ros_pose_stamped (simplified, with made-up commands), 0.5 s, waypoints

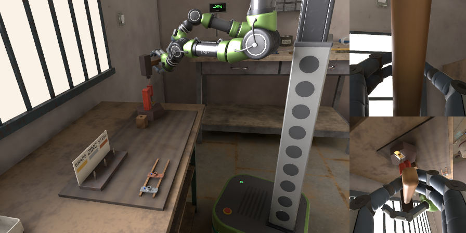R 513 19 1065, -1 63 -77, -99 11 10, 13, tips 0 -13 143, 12 17 146, -12 17 146. L 577 102 1058, 93 -37 -5, -3 5 -100, 35, tips 0 25 145, 12 -27 146, -12 -27 146. Base. Camera -143 1094 1300, 48 -77 -42, -86 -51 -6
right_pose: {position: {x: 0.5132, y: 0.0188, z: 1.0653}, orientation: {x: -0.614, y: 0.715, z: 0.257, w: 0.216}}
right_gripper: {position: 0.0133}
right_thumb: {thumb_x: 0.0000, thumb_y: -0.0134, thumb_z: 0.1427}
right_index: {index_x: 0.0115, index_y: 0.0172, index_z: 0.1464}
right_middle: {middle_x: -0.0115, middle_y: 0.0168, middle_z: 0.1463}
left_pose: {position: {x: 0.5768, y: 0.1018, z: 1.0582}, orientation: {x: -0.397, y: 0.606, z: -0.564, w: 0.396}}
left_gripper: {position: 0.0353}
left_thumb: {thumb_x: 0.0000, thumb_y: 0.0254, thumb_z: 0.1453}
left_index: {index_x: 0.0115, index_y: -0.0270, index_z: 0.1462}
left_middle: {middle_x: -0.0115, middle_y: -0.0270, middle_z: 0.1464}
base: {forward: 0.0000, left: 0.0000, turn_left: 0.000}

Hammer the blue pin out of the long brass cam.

right_pose: {position: {x: 0.5123, y: 0.0177, z: 1.0665}, orientation: {x: -0.614, y: 0.715, z: 0.257, w: 0.216}}
right_gripper: {position: 0.0004}
right_thumb: {thumb_x: 0.0000, thumb_y: 0.0132, thumb_z: 0.1279}
right_index: {index_x: 0.0115, index_y: -0.0084, index_z: 0.1347}
right_middle: {middle_x: -0.0115, middle_y: -0.0083, middle_z: 0.1343}
left_pose: {position: {x: 0.5759, y: 0.1024, z: 1.0647}, orientation: {x: -0.392, y: 0.606, z: -0.563, w: 0.402}}
left_gripper: {position: 0.0381}
left_thumb: {thumb_x: 0.0000, thumb_y: 0.0282, thumb_z: 0.1456}
left_index: {index_x: 0.0115, index_y: -0.0271, index_z: 0.1461}
base: {forward: -0.0002, left: 0.0000, turn_left: 0.000}
